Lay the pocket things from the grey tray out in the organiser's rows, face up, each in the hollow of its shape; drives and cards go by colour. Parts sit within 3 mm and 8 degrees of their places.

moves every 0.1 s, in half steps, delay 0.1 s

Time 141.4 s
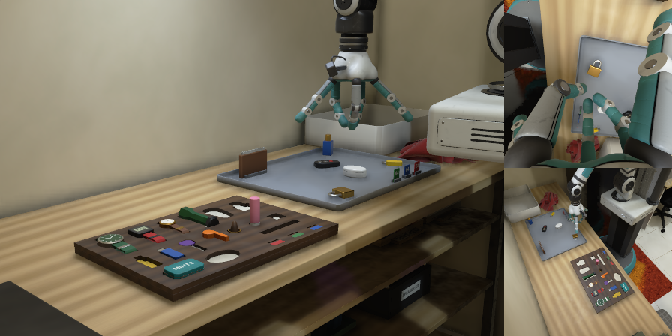C514 R555557579500600499493501600016t500484647i613463629m509513646r491513647l387463629e603423528

R586512591503462499500
R585516590503462499500
R585520590501462498500
R583526588501462498500
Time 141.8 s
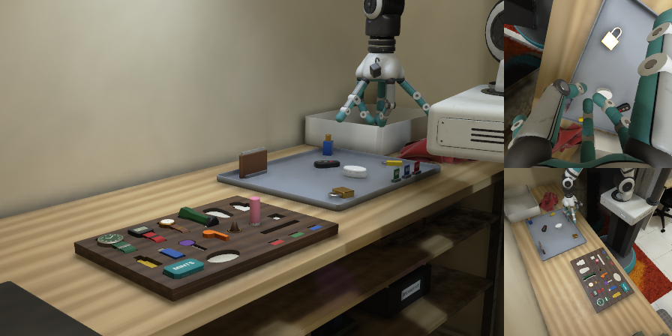C514 R574559598499600499466500594016t500484647i613463629m509513646r491513647l387463629e606424535

R583532588503462499500
R581540587503464499500
R580548584501464498500
R572558576501468498500
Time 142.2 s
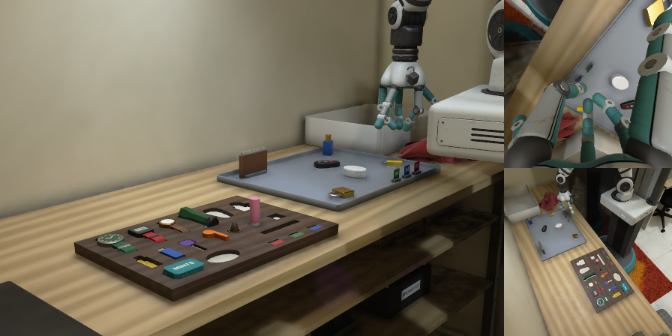C514 R591566616499600499442500581016t500484647i613463629m509513646r491513647l387463629e608428549

R563564566503472499500
R545564550503478499500
R529562533503486499500
R515552518503492499500
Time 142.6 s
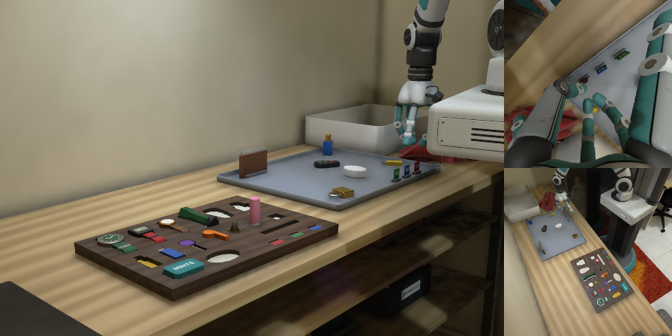C514 R603579629500600499427500569016t500484647i613463629m509513646r491513647l387463629e611437565

R506538508
R502522501
hold
R501502498
